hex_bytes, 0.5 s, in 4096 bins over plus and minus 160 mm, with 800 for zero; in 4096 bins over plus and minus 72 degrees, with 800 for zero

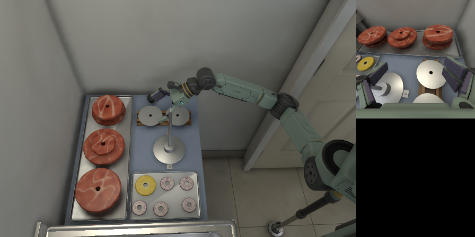R -51 960 663, -79 56 -24, -20 13 97, 120. Base. Camera 1089, 4 84 54, 100 -4 0

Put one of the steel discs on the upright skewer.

6419BA8F760A7F37E6001800800800
